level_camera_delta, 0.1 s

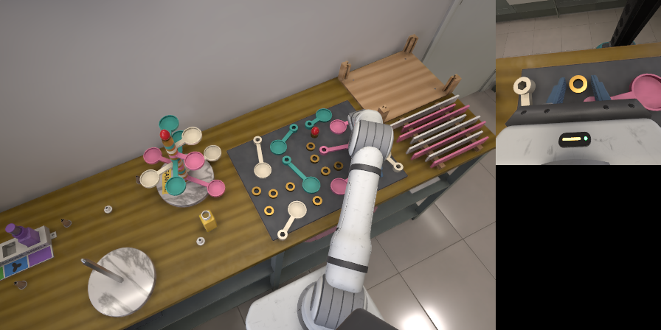R 413 1168 586, 29 71 -64, -91 0 -41, 49. Base. Camera 1193, -4 87 48, 100 5 0

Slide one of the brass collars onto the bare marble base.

R500500500500500500479 B500500500
